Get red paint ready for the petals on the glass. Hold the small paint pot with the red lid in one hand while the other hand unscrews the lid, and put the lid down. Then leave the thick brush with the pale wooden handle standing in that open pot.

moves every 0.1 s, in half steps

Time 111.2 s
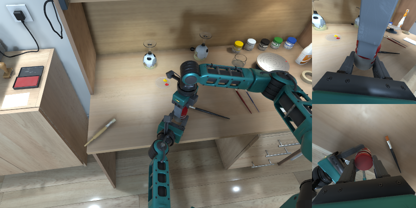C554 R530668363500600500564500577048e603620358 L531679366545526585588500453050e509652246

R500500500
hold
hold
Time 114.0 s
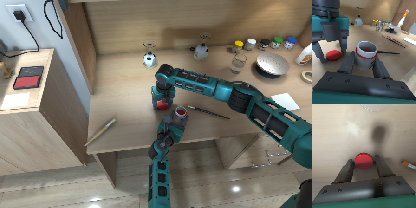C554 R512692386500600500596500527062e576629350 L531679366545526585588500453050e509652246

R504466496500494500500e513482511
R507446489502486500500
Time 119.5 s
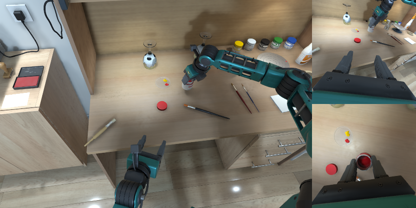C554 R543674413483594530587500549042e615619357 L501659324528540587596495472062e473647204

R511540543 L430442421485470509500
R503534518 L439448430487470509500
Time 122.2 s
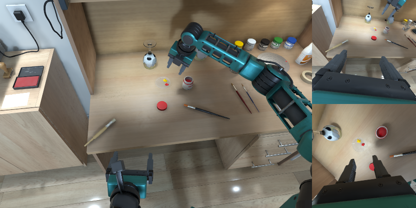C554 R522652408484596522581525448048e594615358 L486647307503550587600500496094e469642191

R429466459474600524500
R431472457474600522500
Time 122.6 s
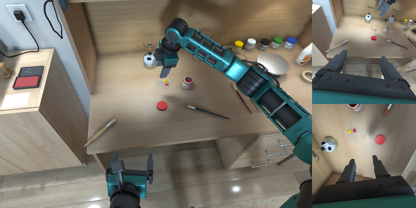C554 R507647398481597515518518403048e580614356 L486647307503550587600500496094e469642191

R430488449469598520500e447498482
R430494447469596518500e451496482
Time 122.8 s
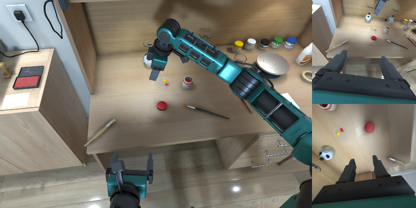C554 R499645392479597511480506402048e574614354 L486647307503550587600500496094e469642191

R430496447467596518500
R430498445465596519500
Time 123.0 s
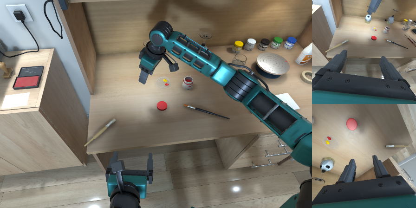C554 R491645386475597507447492416048e569614351 L486647307503550587600500496094e469642191

R430502443463598517500
R430504445463596515500
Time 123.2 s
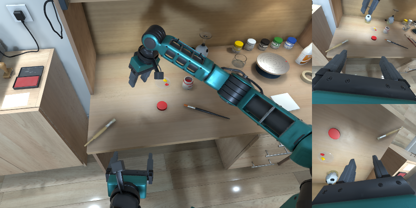C554 R483645380471596503421478443048e564615348 L486647307503550587600500496094e469642191

R430506445461594515500
R428506441459594515500
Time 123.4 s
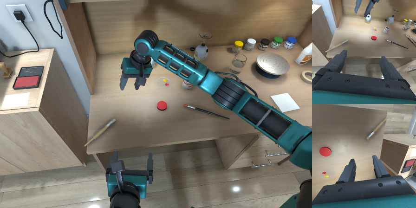C554 R475646374466594500408467478048e559616345 L486647307503550587600500496094e469642191

R430508443457594513500
R430508443455592513500
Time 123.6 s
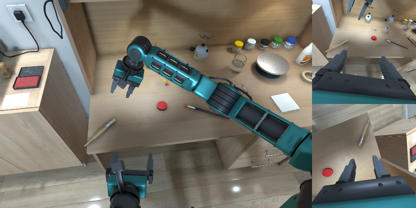C554 R467647367461592498409462517048e554618341 L486647307503550587600500496094e469642191

R432510443453592513500e470516470
R432510443451590512500e472512468
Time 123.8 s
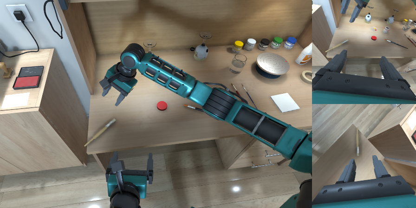C554 R460648361455589495424465554048e551619337 L486647307503550587600500496094e469642191

R432510443449588512500e469512466
R434510445449584510500
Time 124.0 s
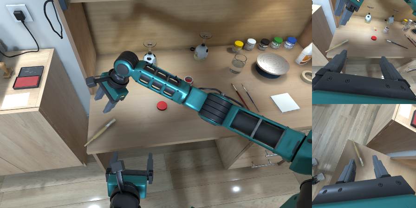C554 R452649354450586494447475581048e547620333 L486647307503550587600500496094e469642191

R440508450453578509500
R455506465464556507500
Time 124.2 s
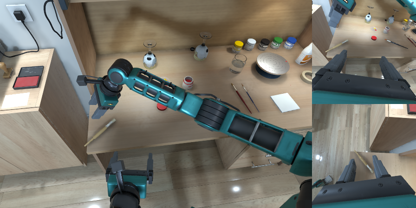C554 R446650349445584493472489595048e544622329 L486647307503550587600500496094e469642191

R481502485484526503500
R496500498496506502500
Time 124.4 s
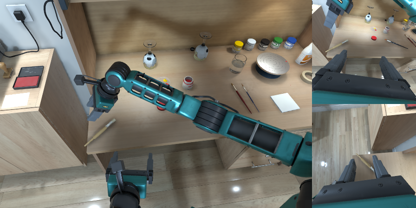C554 R445650348444583494479493597048e543622327 L486647307503550587600500496094e469642191

hold
hold
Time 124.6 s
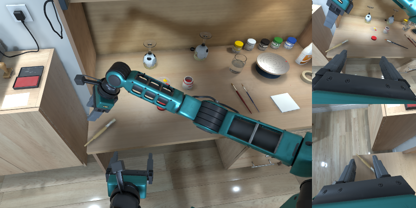C554 R444650348444583493478493597048e543622328 L486647307503550587600500496094e469642191

R502502500 L500504500
R502514500e500514502 L500514500e498510500
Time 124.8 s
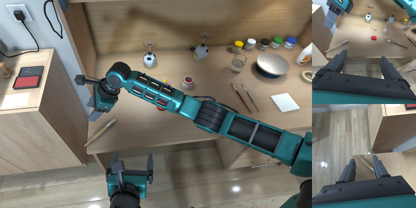C554 R445651348444582493478493597048e543622328 L486647307503550587600500496094e469642191

R500530500e500528500 L500528500e498526502
R500542500e500538500 L500542500e500540500
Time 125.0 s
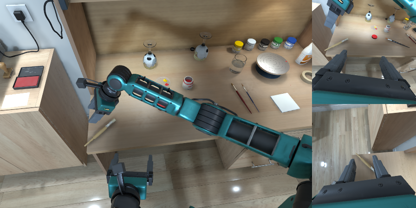C554 R445655348444583493478493597048e543626328 L486651307503550587600500497094e468645191

R500548500e500544498 L500550500e502544498
R500546500e500542498 L500546500e502542500
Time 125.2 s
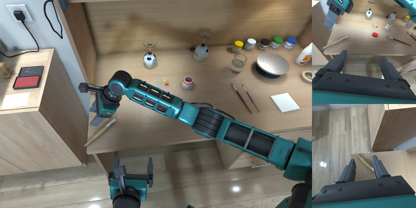C554 R445661348444583493478493597048e543631328 L486657307503550587600500496094e469650190

R500540498e500538500 L500540500e500540502
R500536500e500536500 L500536500e500538502
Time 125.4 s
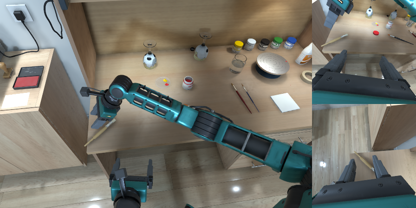C554 R445665348444583493478493597048e543635328 L486661307503550587600500496094e469654190

R500536500e500536500 L500538500e500538502
R500536500e500536500 L500538500e498536502
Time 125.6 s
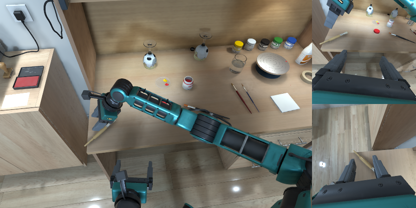C554 R445669348444583493478493597048e543639328 L486666307503550587600500496094e469659190

R500538500e500538500 L502538500e498538502
R500540500e500538500 L500538500e500540502
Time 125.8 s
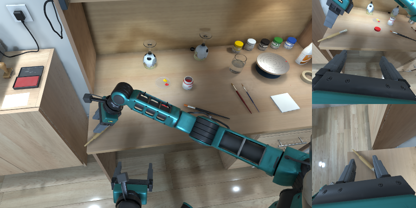C554 R445673348444583493478493597048e543643328 L486670307503550587600500496094e469663190

R500538500e500538500 L500536500e500538502
R500532500e498536500 L500532500e498536502
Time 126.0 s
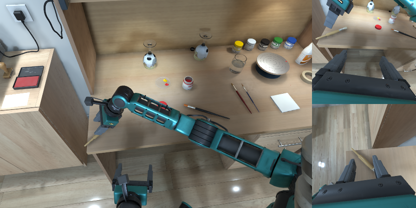C554 R445678348444583493478493597048e543648328 L486674307503550587600500496094e469667191

R500520500e498528500 L500522500e496528504
hold
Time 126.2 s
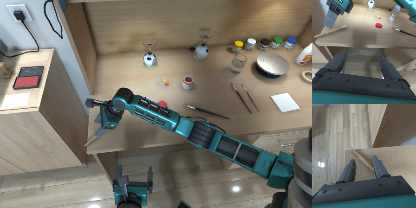C554 R445679348444583493478493597048e543651328 L486676307503550587600500496094e468671191

R500500500
hold
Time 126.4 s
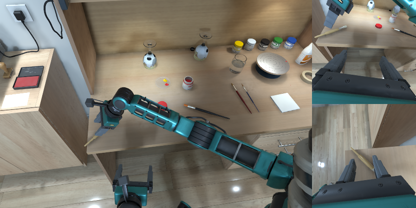C554 R445679348444583493478493597048e543651328 L486675307503550587600500496094e468671191

hold
hold
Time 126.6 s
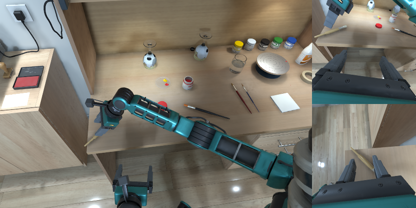C554 R445679348444583493478493597048e543651328 L486676307503550587600500496094e468671191

R496510498
R492522497
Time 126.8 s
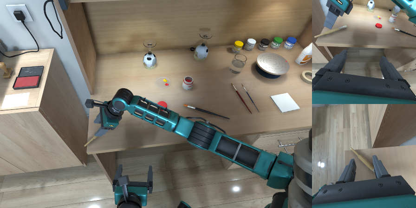C554 R444681348444583493478493597048e543651327 L486676307503550587600500496094e468671191

R490534495
R488540495500498500500
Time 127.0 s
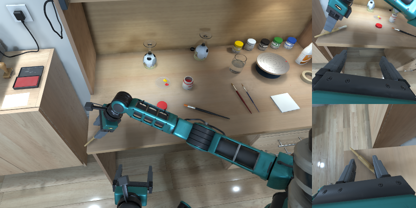C554 R443685347444583493478493597048e542652326 L486676307503550587600500496094e468671191

R488538497
R490530499
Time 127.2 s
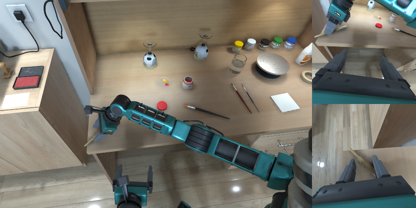C554 R441689347444583493477493597048e541651324 L486676307503550587600500496094e468671191

R496520500
R498510498
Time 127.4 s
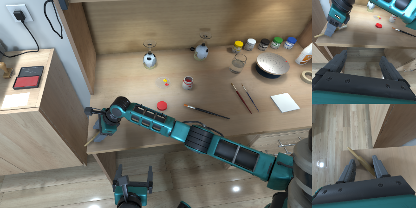C554 R441690347444583493477493597048e540651324 L486676307503550587600500496094e468671191

R500506500
R500504500 L500500500
hold
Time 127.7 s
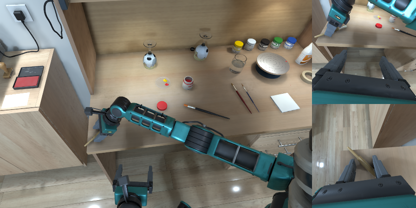C554 R441690347444582493477493597048e540651323 L486676307503550587600500496094e468671191

R500504500500500498460
hold
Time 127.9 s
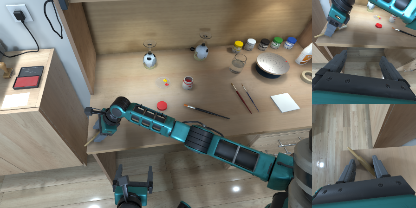C554 R441690347444583492477493597048e540651323 L486676307503550587600500496094e468671191

hold
hold
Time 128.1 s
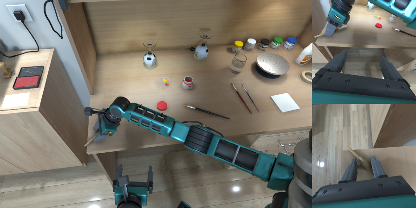C554 R441691347445583492477494597036e540650323 L486676307503550587600500496094e468671191

hold
hold
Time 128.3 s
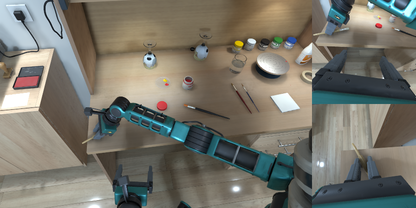C554 R441691347445583492477494597018e540650323 L486676307503550587600500496094e468671191

hold
hold
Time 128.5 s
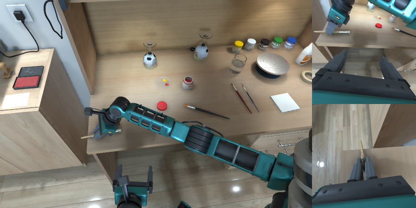C554 R441691347445583492477494597013e540650323 L486676307503550587600500496094e468671191

hold
R504494504502500500495
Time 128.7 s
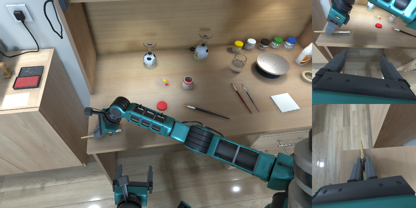C554 R441691347445583493477493597013e540651323 L486676307503550587600500496094e468671191

R508488505
R511478507
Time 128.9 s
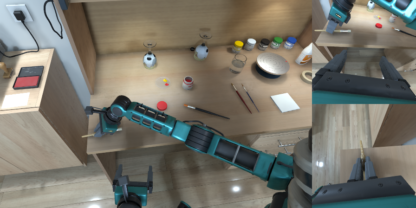C554 R442689348445583493477493597012e541652324 L486676307503550587600500496094e468671191

R513474509
R509482507
